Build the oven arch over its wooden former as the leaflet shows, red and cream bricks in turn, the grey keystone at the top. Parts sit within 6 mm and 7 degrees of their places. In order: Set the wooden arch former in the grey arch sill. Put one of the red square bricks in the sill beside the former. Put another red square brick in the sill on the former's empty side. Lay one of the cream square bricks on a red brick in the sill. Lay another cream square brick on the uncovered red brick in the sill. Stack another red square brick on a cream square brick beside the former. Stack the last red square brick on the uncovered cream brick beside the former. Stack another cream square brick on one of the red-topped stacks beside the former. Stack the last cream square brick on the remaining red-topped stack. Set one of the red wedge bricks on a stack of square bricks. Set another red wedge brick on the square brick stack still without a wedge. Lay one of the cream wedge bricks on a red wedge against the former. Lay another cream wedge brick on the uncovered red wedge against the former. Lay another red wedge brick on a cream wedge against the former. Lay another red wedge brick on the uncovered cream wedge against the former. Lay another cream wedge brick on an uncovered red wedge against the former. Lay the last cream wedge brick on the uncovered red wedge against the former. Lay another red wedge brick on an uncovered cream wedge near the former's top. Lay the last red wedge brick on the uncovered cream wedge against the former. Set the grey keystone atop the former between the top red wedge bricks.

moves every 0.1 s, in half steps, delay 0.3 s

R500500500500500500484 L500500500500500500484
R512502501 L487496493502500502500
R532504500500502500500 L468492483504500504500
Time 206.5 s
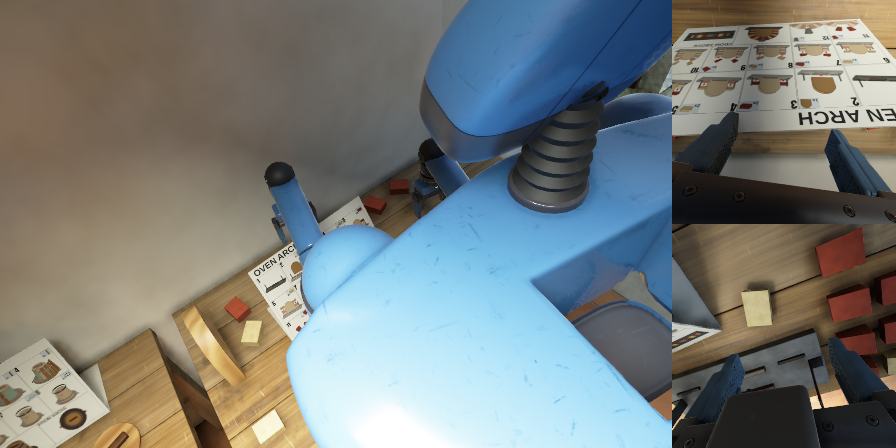C548 R536747475500600500591500541094e568706404 L435727447500600500409500459094e464693377

R559510501500506500500 L441482474515496510500
R585514505500510500500 L412466472531494523500
R603516507500514500500 L395458465544492531500
R612518508502516500500 L391456458550490535500
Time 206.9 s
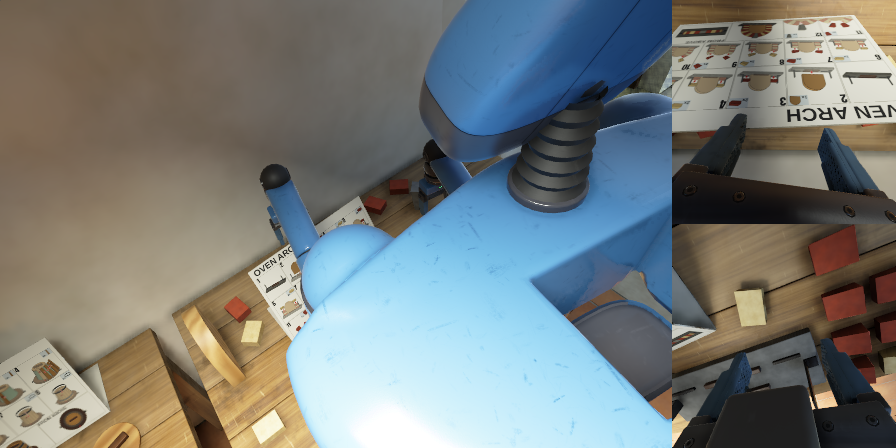C548 R543748476500600500592500539078e571708403 L427725444496600506409499458078e462695373

R605518504500516500500 L395466443550488533500
R591516504500512500500 L403484428545488527500
R569512504500508498500 L410502419536490518500
R547508503 L416516413525492511500
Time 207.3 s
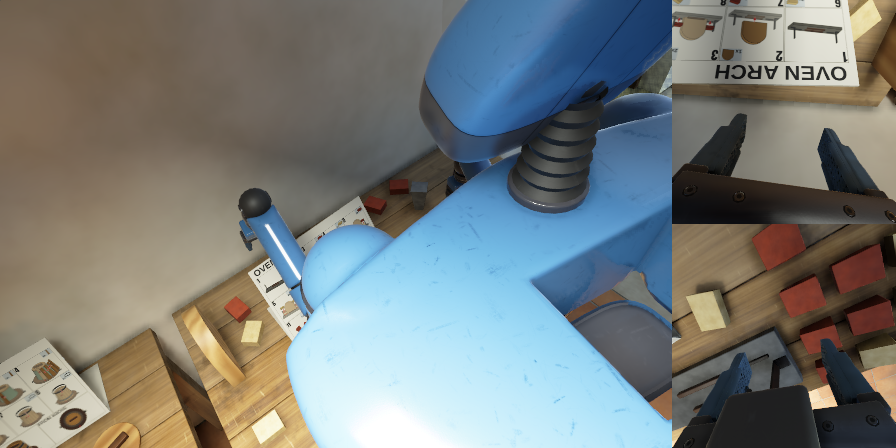C548 R566752477499600500596501529078e580710400 L404716434471588538414493449078e461706356

R527504503 L418528411515492504500
L419534410508492499500
L421536410502494498500
L422536412497496494500
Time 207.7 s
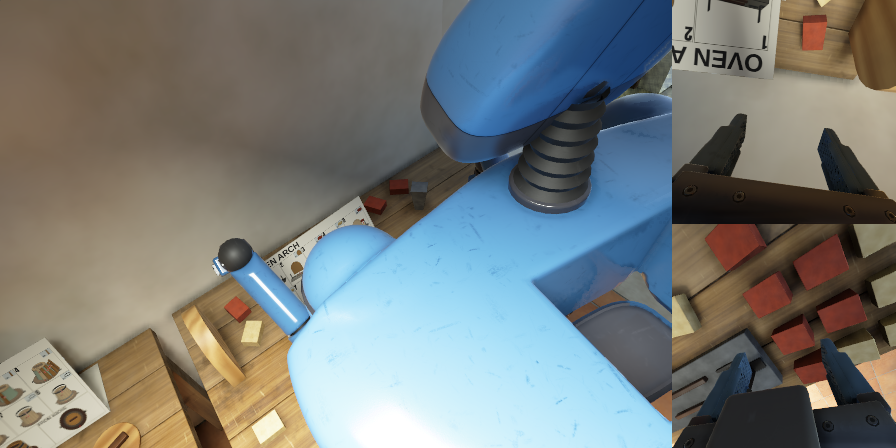C548 R577754478500600500597500525078e583710400 L386719415460575552418496443078e464712340

L425534420493496493500
L429532427491496493500
L444524446493498493500
L462518464495498494500
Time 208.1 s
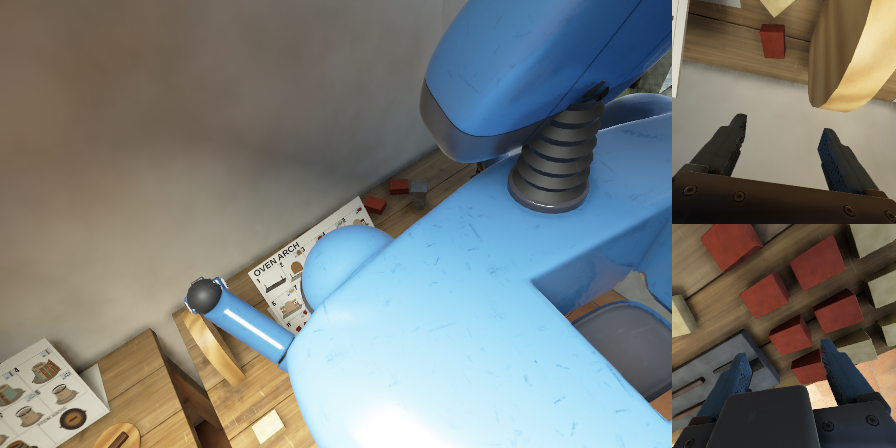C548 R577754478500600500597500525078e583710400 L369727396462578550420499440078e458711334

L480510482
L493502493
L500498498498500500500
hold
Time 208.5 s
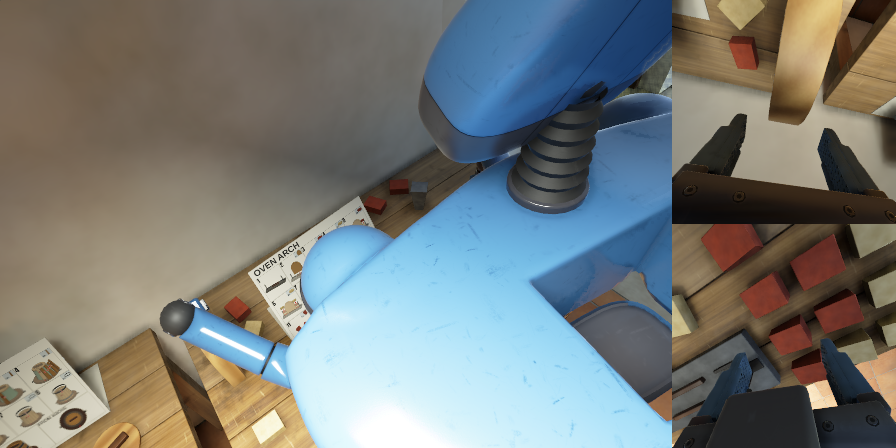C548 R577754478500600500597500525078e583710400 L360731387464581547421500439078e452709333

hold
L500510504
L499528506
L497540508500502500500
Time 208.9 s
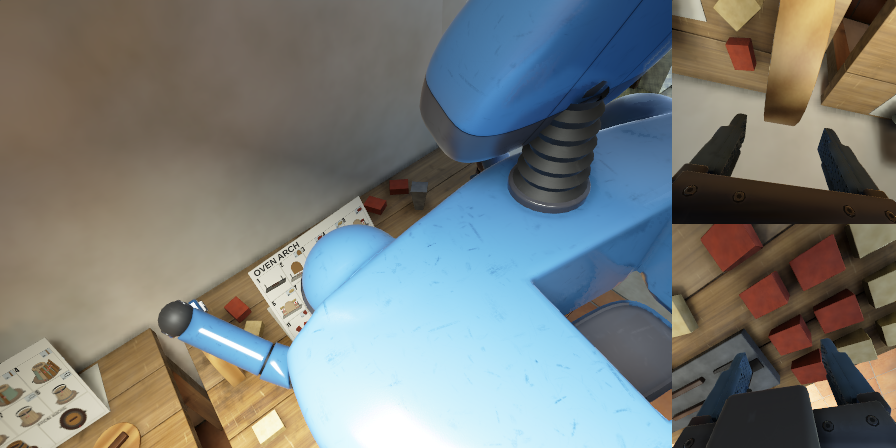C548 R577754478500600500597500525078e583710400 L359731387464581546421500439078e451709333

L497546510
L495550513500502500500
L495550511
L495544507
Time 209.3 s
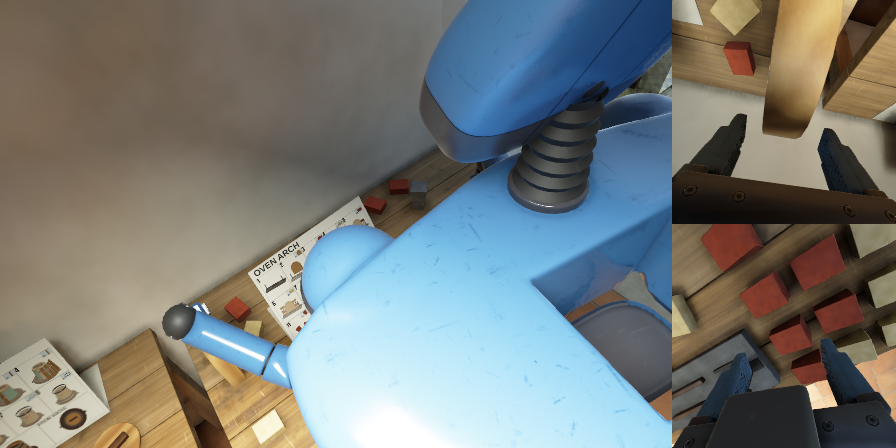C548 R577754478500600500597500525078e583710400 L359739389465581547420500440078e452709333

L496536504500500500460
L496522504500500500460
L498510502500500502460
hold
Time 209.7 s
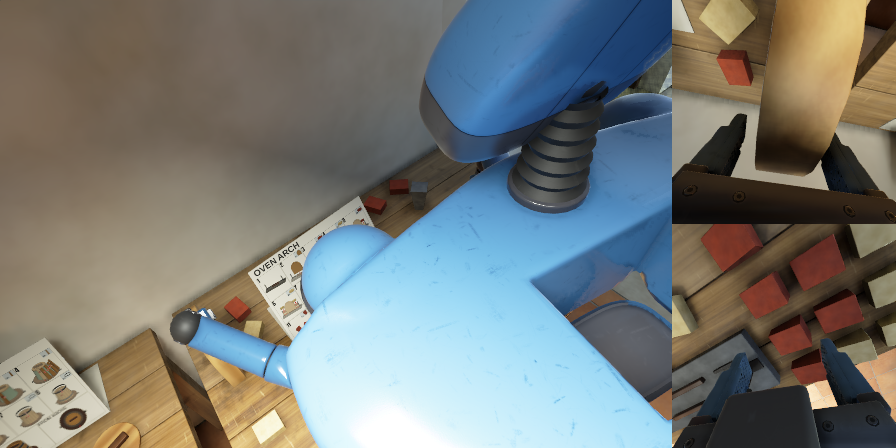C548 R577754478500600500597500525078e583710400 L358749391465581547420500440078e452709334

hold
L500498500500500500465
hold
hold
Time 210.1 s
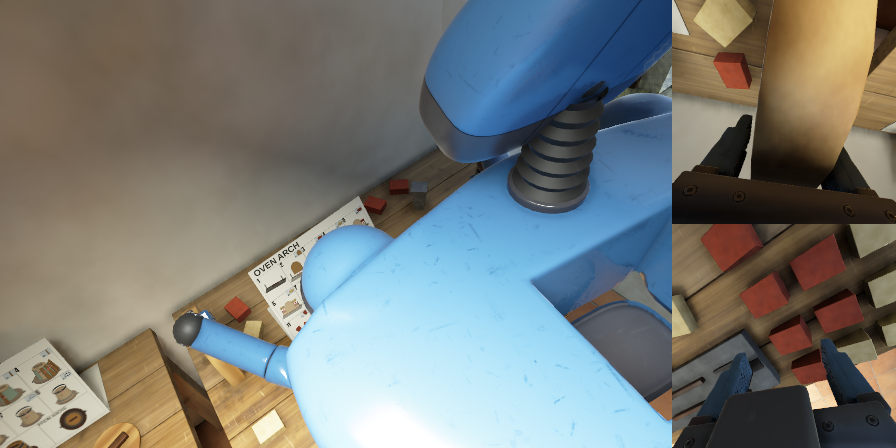C548 R577754478500600500597500525078e583710400 L358751391465581547420500440053e452709334

hold
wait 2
L502474500
L502448500
L504416496
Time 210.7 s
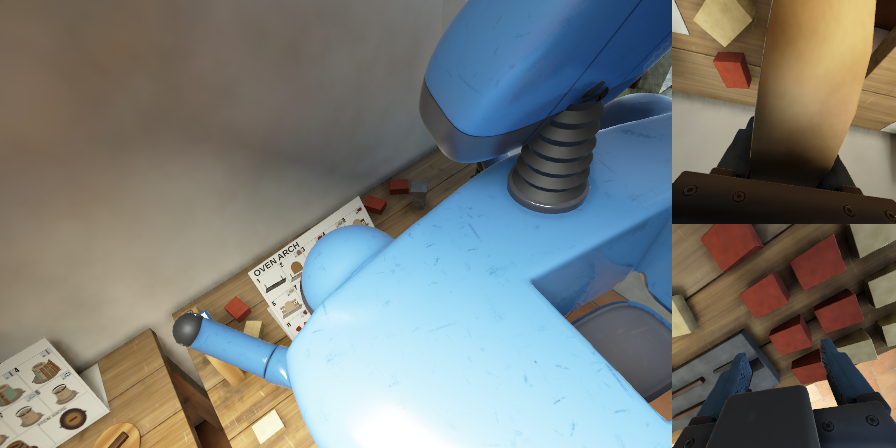C548 R577754478500600500597500525078e583710400 L357751391465581547420500440050e452709334

L516398484502502502500
L535400470504506504500
L550414458504508504500
L561428453504510504500
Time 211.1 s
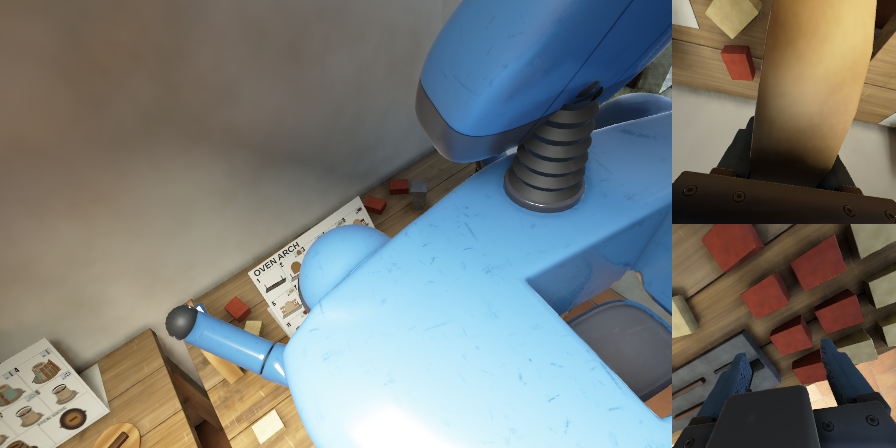C548 R577754479500600500597500525078e583710400 L359737390466582547419501441050e452709334

L569438452504512504500
L575446453504516504500
L582452457504518504500
L588456462504520504500
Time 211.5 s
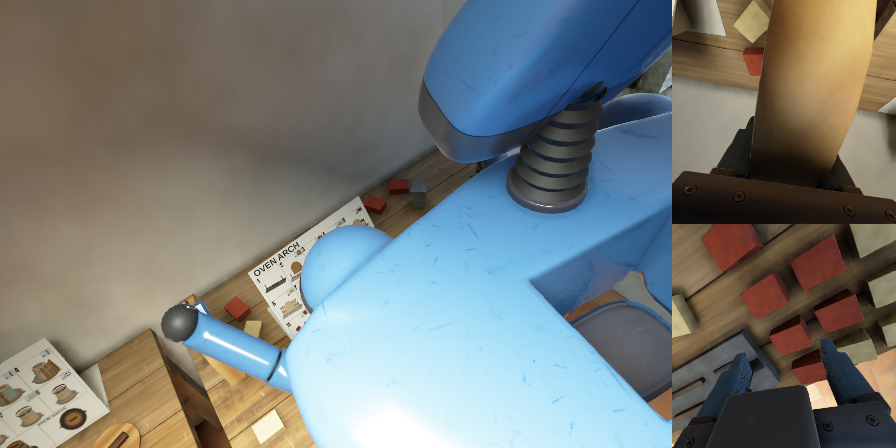C548 R577754478500600500597500525078e583710400 L372722380469580551415501447050e458712329

L593460467505522506500
L596464479505524506500
L599468489505528506500
L601472503505530506500
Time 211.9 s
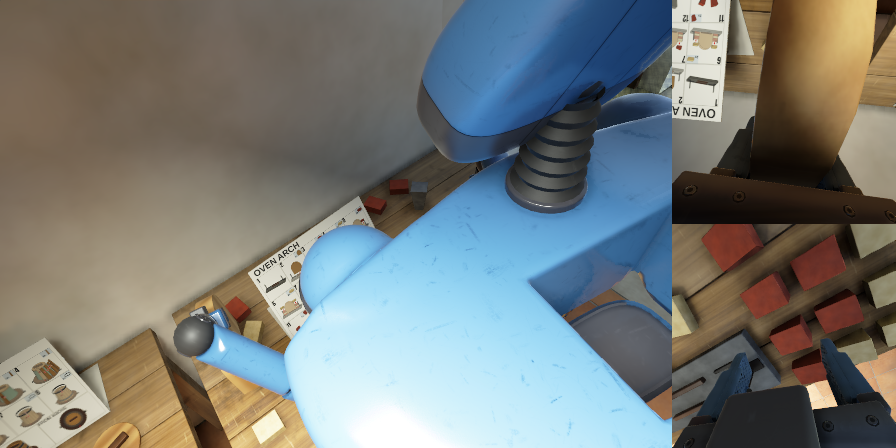C548 R577754478500600500597500525078e583710400 L391714372475578557408500460050e468716324

L602476515505532506500
L600480529505534506500
L597484539505534506500
L594488550503534506500
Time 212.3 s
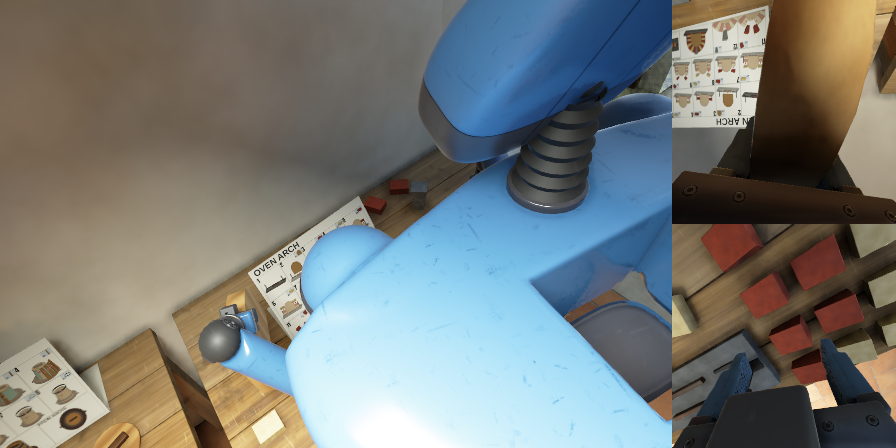C548 R577754478500600500597500525078e583710400 L412709373486576564402498481050e479717321

L589490556503534506500
L585490561505534506500
L582492563503532506500
L580494564503530506500
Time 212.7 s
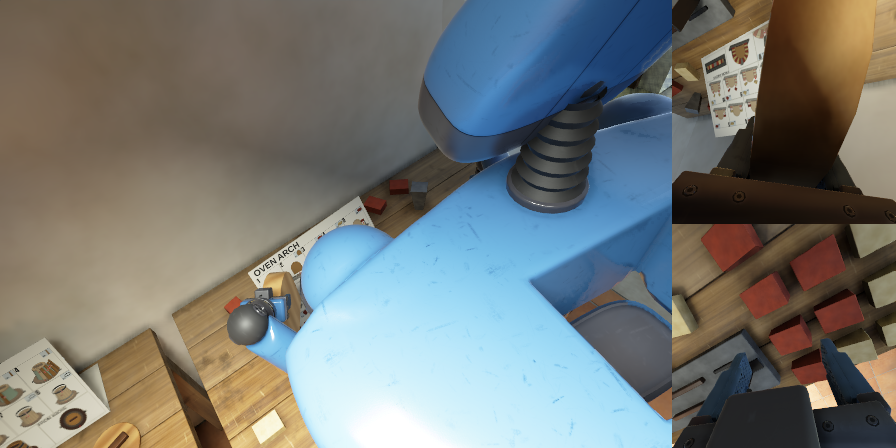C548 R577754478500600500597500525078e583710400 L432708384500575566400494506050e486718320

L580494564503530506500
L580496564500530504500
L580498564500530504500
L581498559503528506500
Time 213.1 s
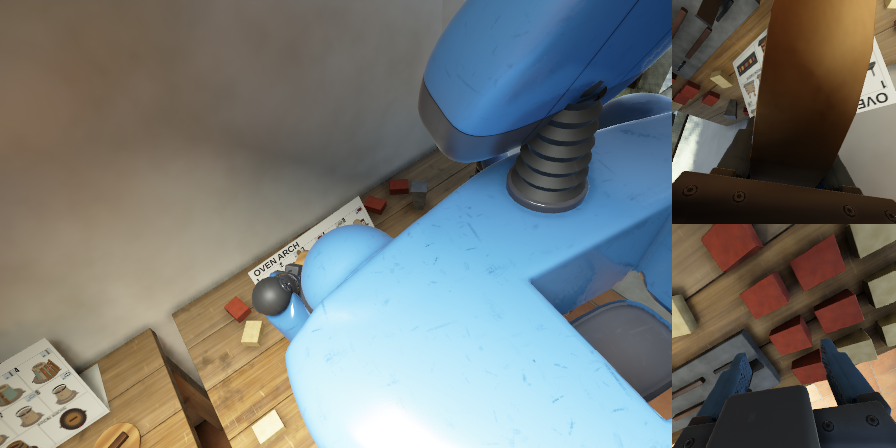C548 R577754478500600500597500525078e583710400 L449708398512575565405490529050e487718320

L585500555501528506500
L588500550500528504500
L590502546500526504500
L593506538500526504500
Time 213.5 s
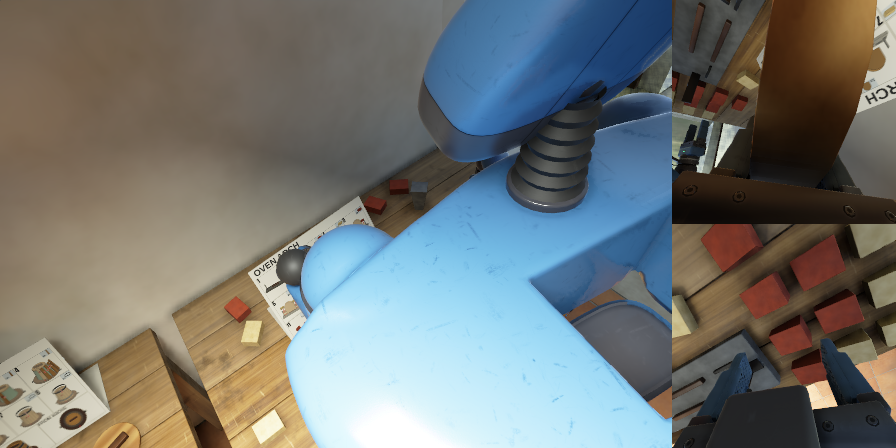C548 R577754478500600500597500525078e583710400 L467710412523576561414487549050e485718325

L596508529500526504500
L597512519498524502500
L598512513498522502500
L597516503500520502500
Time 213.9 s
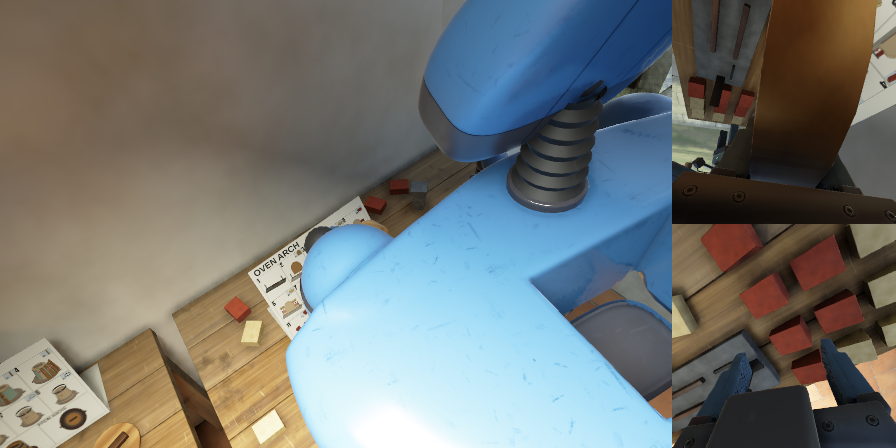C548 R577754479500600500597500525078e583710400 L487713421532578554425486565050e485717329

L596522493500520502500
L593530484498518502500
L586538480498514502500
L576548475500512500500
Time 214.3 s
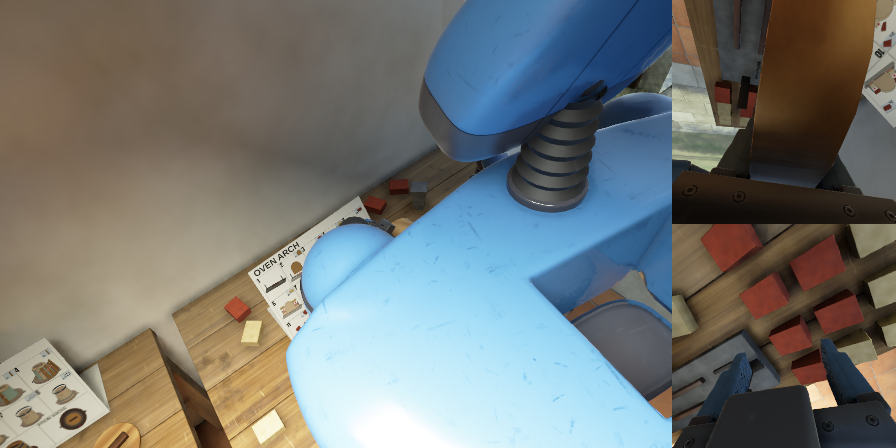C548 R577754479500600500597500525078e583710400 L508719423539579547436486576050e488717329

L562554475500510500500
L536550482
L515536490
L504516496
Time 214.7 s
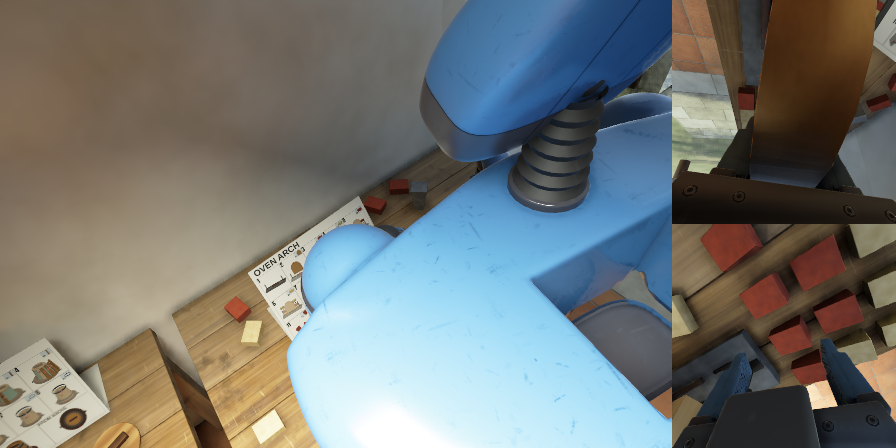C548 R577754478500600500597500525078e583710400 L525730419542580543444486581050e488718322

hold
hold
hold
hold
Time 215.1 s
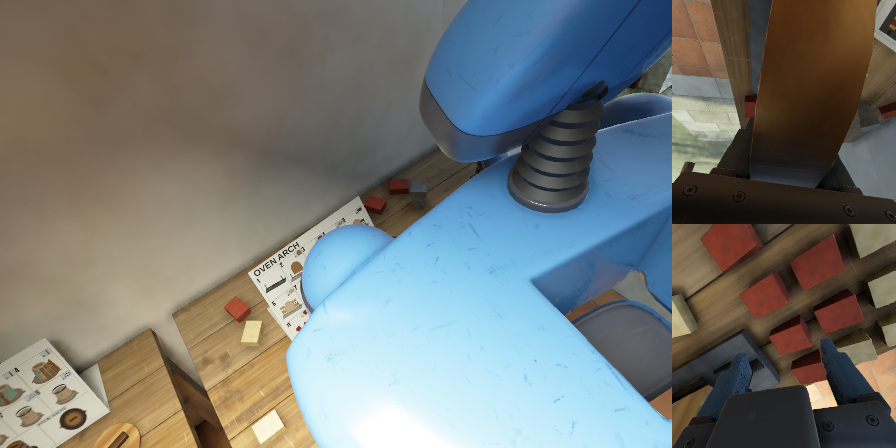C548 R577754478500600500597500525078e583710400 L527736418542580542444487582050e488718320

hold
L502492498
hold
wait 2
L498502496
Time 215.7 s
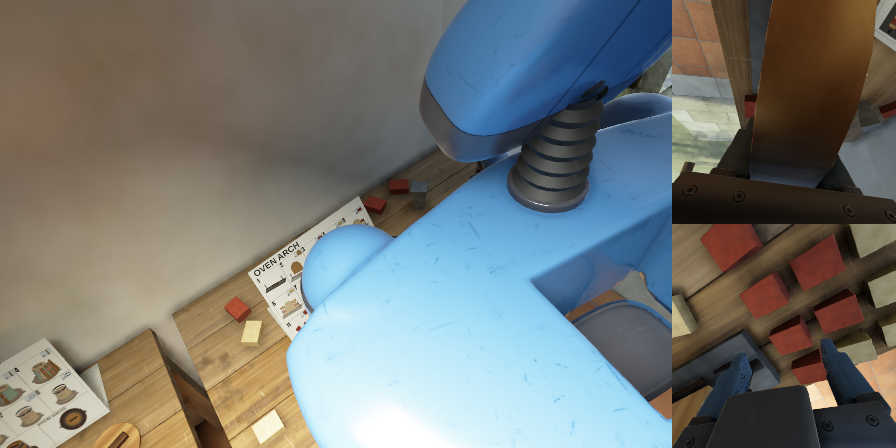C548 R577754478500600500597500525078e583710400 L527736418542580542444487582050e488718320

L498510496
L498512496
L500510496
L503506492
L505502489
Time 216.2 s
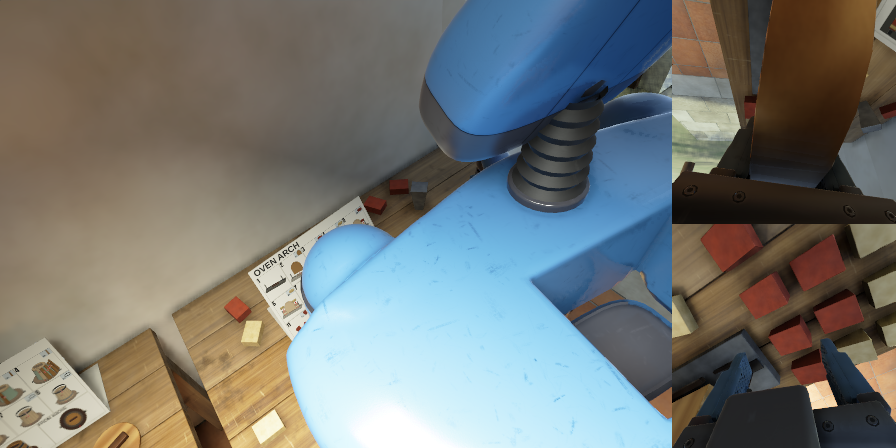C548 R577754478500600500597500525078e583710400 L527738418543580542444487582050e488718318

L501500494500502500500
L496504500496500496500
L491504511489500493500
L486502520485500492500
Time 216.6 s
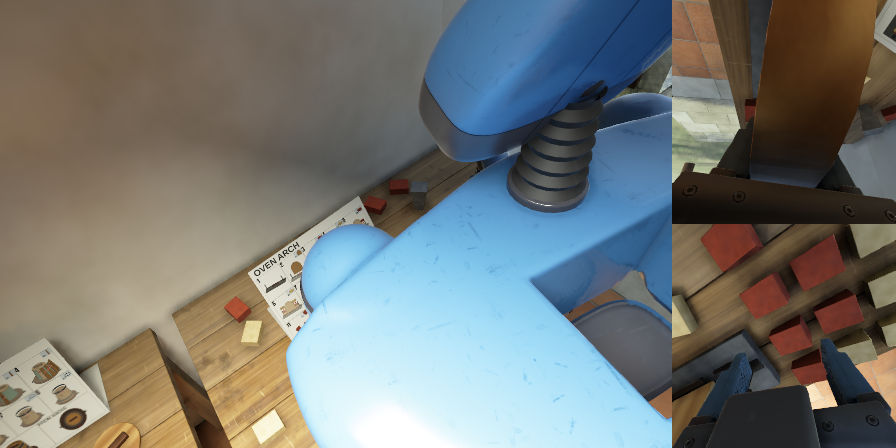C548 R577754478500600500597500525078e583710400 L528740417542580543444486582050e487718317

L484502522485500490500
L486502520487500491500
L491500511
L496500500
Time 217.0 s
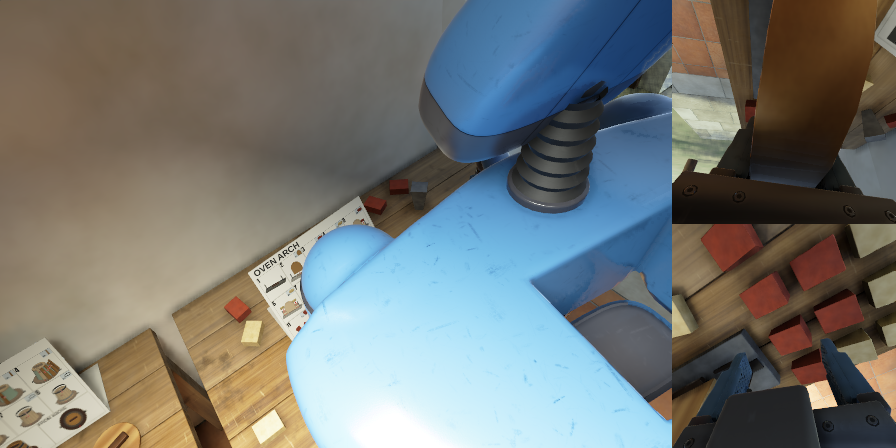C548 R577754478500600500597500525078e583710400 L525742420546581537444495583050e488718324

hold
hold
hold
hold
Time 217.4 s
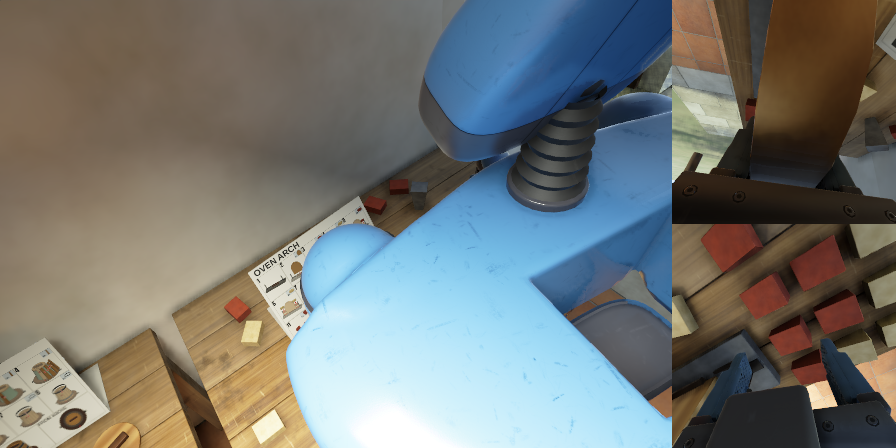C548 R577754478500600500597500525078e583710400 L524743422549581533444500583050e489718326

L498504500498500500529
hold
L500504498
hold
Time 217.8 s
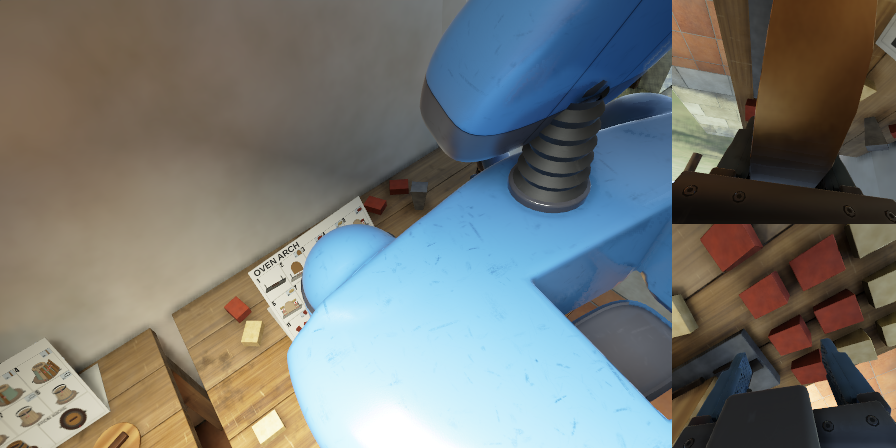C548 R577755478500600500597500525078e583710400 L524743423549581533444500583050e489717326

hold
hold
hold
hold
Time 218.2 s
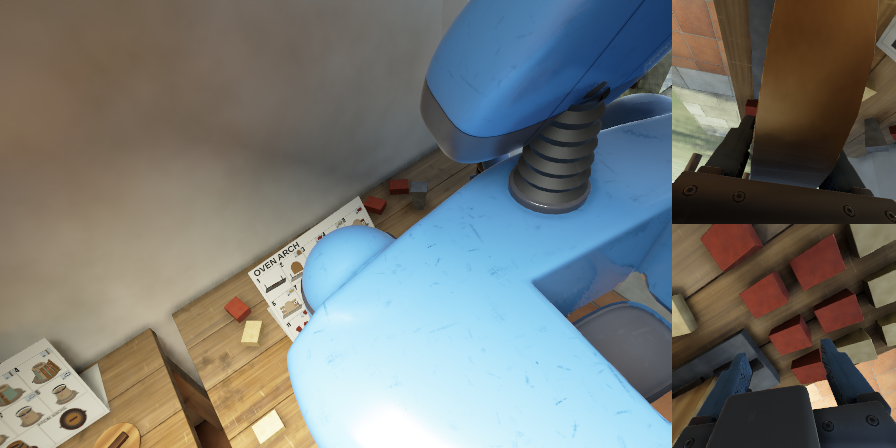C548 R577754478500600500597500525078e583710400 L524743422549581533444500583076e489718326

hold
hold
hold
hold
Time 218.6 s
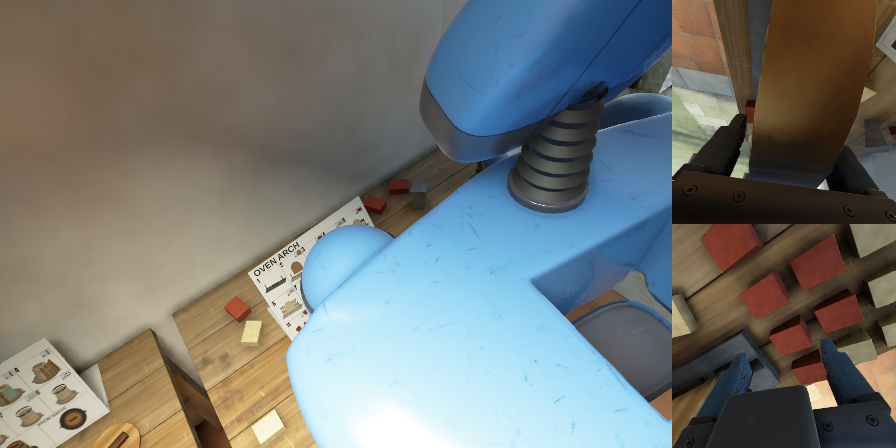C548 R577754478500600500597500525078e583710400 L524744422549581533444500583079e489718326

hold
hold
L500500500
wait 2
R511492511 L493480495
R527480525 L487456491
R543468541 L485442490
R555460556 L483434488
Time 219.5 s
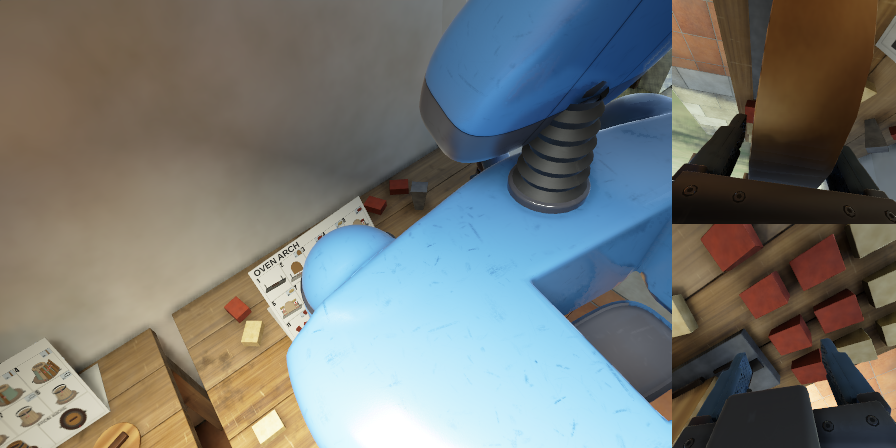C548 R578754479500600500597500525078e584710401 L524743422549581533444500583079e489718326

R555460556 L474430487500500502500
R548464549 L462430486501498506500
R534474536 L430440482504496522500
R523482524 L395458480506492536500
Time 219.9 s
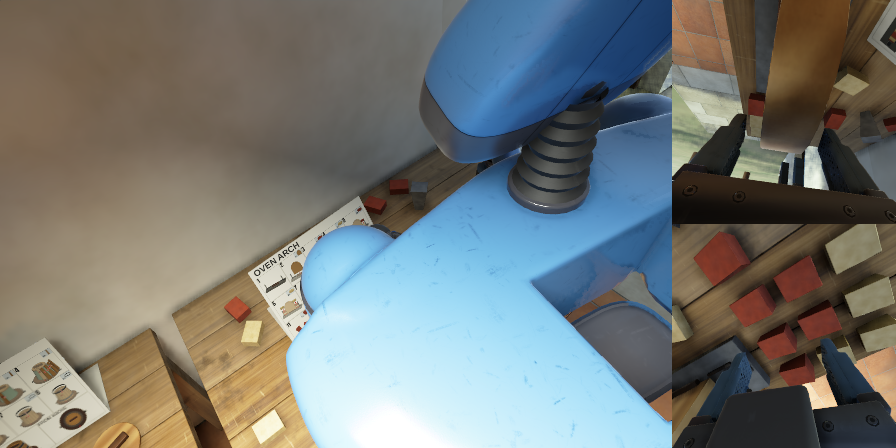C548 R587747489500600500597500525078e587704412 L520730420549581533444500583079e488717329

R511490509 L375488480507490545500
L367516483506488552500
R500498498 L368538487504490550500
L372550488501490544500
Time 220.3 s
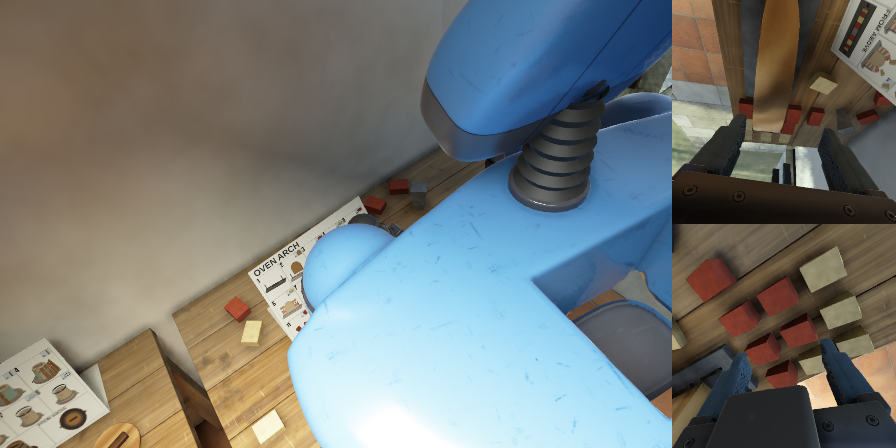C548 R594742496500600500597500525078e590700418 L502719416531587538441486580079e487717330

L378556488500492536500
L382556487497494528500
L392550486496496521500
L406542486498496516500
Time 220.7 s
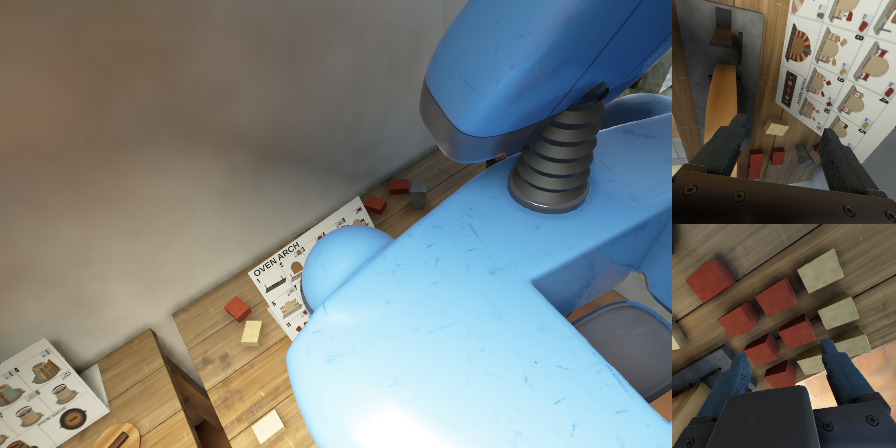C548 R594742496500600500597500525078e589700418 L474727412498591541444465575079e487718322

L428530488
L453516491
R500500500 L477506496
L494502499
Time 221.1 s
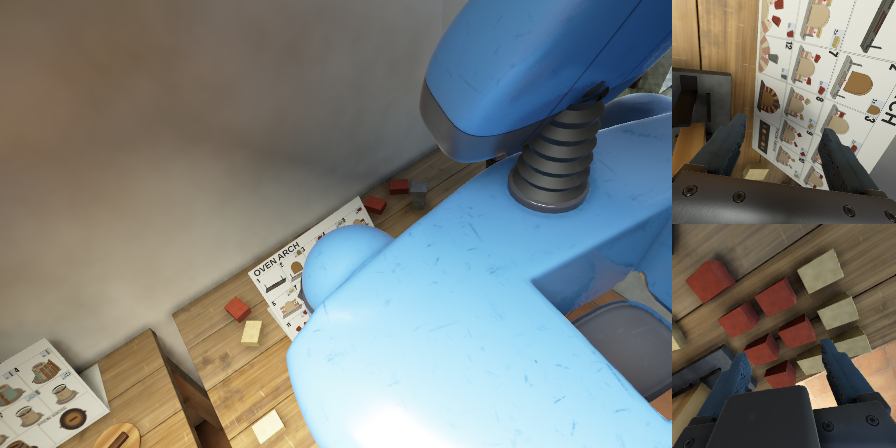C548 R594742496500600500597500525078e589700418 L452737409484591539447459574079e488718319

hold
L500500500500500502500
hold
hold
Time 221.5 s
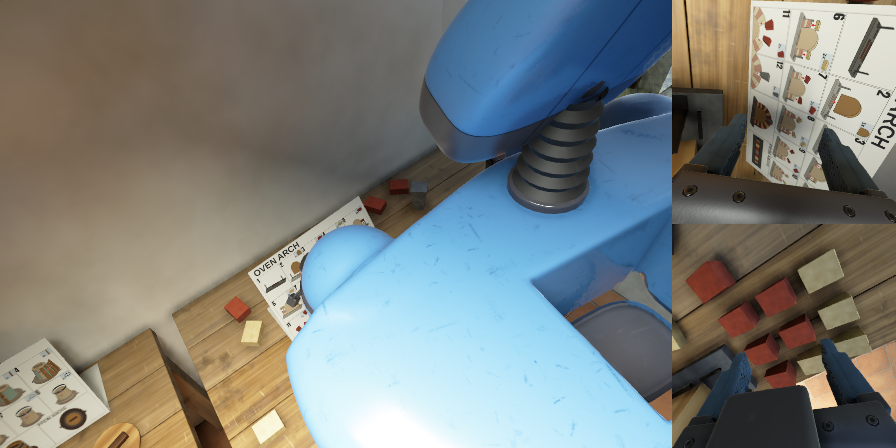C548 R594742496500600500597500525078e589700418 L447738409484591539447459574079e488718320

B500497506
B500492516
B501486527
B501480538
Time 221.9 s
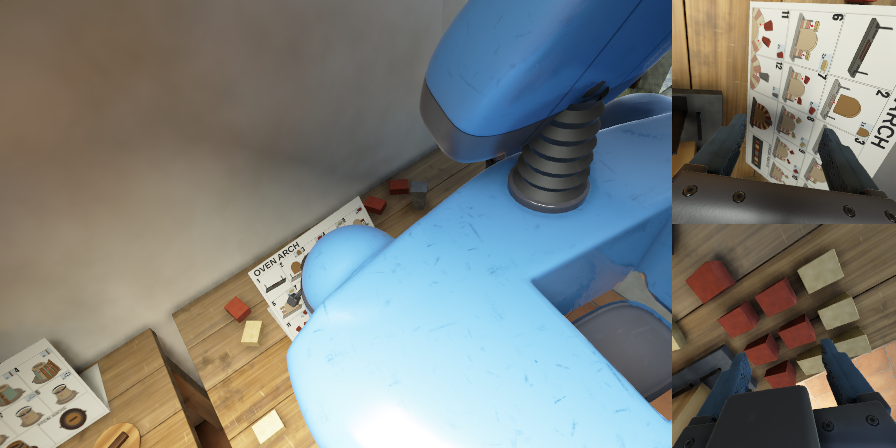C548 R594742496500600500597500525078e589700419 L447739408483591539447458574079e488718319

B502475548
B502471556
B503468564
B503465570
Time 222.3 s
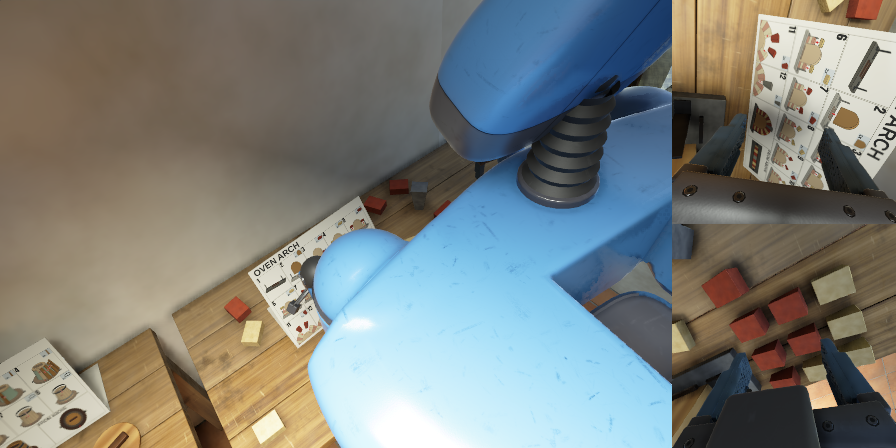C548 R583742503500600500594500535078e586700427 L446739402479591537440458569079e496718317

B504462574
B504461577
B504461578
B503461576
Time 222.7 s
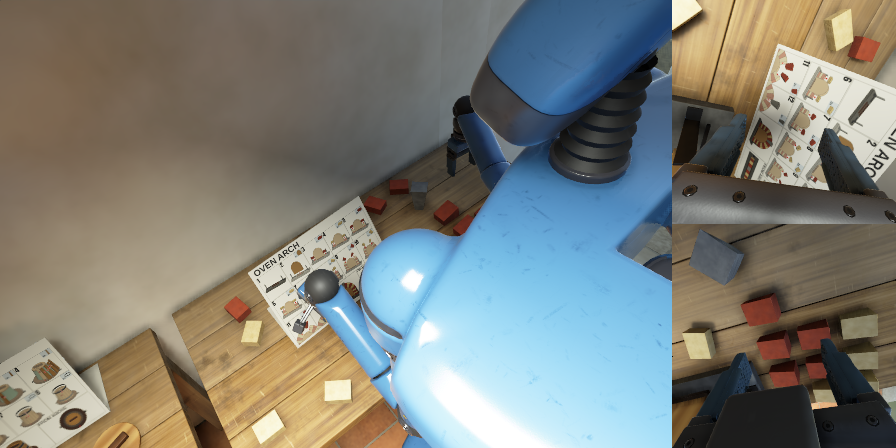C548 R559742515500600500585500553078e576700441 L445738388472591532428458555079e512718315

B503462574
B503465569
B503468563
B502472556
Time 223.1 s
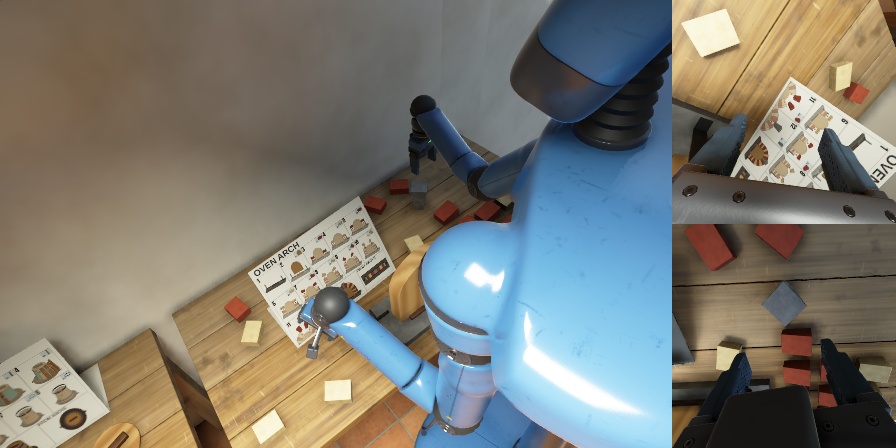C548 R529742522500600500570500571078e562700454 L447738372466591525417458537079e530718317

B502476547
B501481537
B500487527
B500493515
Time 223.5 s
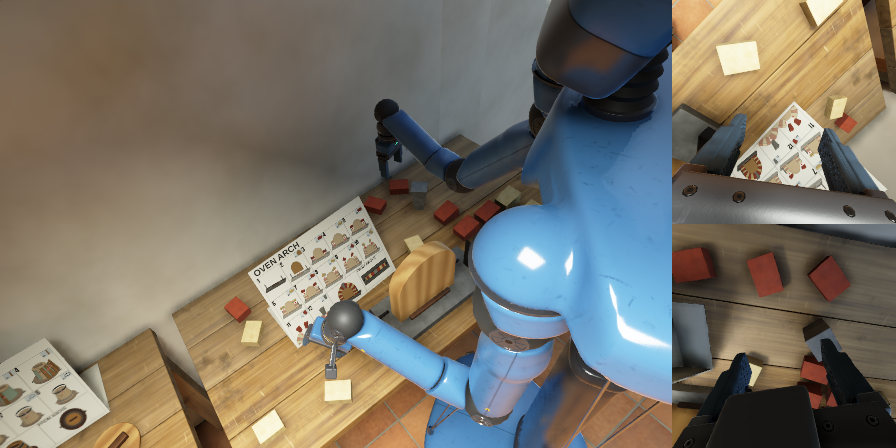C548 R504742523500600500556500583078e550700462 L451738360462591518411458521079e542718321

hold
hold
hold
hold
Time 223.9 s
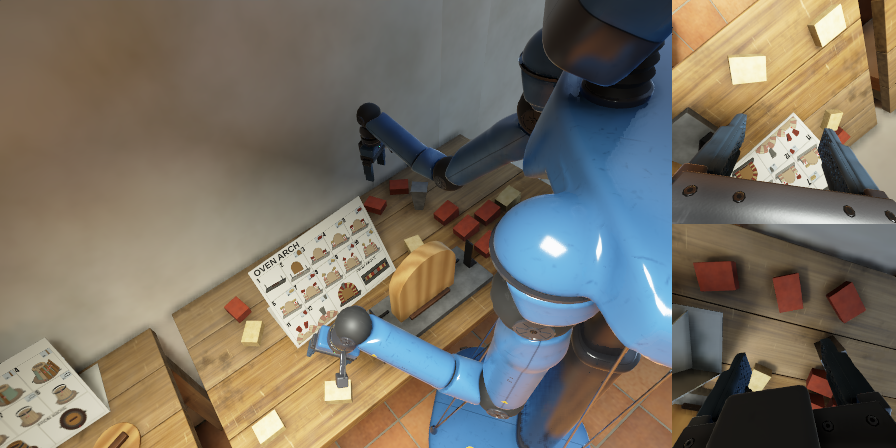C548 R495742522500600500550500587078e546700464 L454738356460591515410458515079e545718322

hold
hold
R500506500e500506500 L500506500e500506500
R500520500e500520500 L500520500e500520500
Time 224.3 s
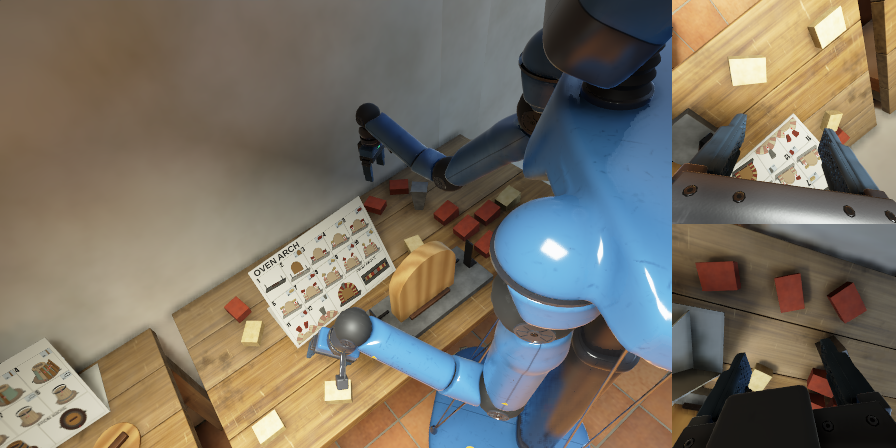C548 R494742521500600500550500587078e546700463 L453739356461591515410458515079e545718322

R500534498e500534500 L500536498e502534500
R500546500e502542498 L500548500e504540500
R500550500e502542498 L500550500e504542500
R500546500e500542500 L502544500e502540500
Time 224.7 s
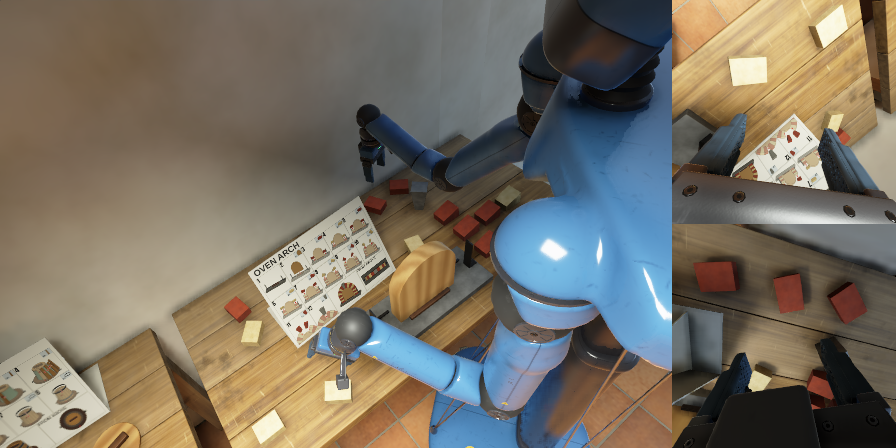C548 R495745522500600500550500587078e547704463 L453742356460591515410458515079e546722322

R500538500e500540500 L502538500e500540500
R500538500e500540500 L500538500e500540500
R500538500e500540500 L500538500e498540500
R500538500e500540500 L500538500e498540500
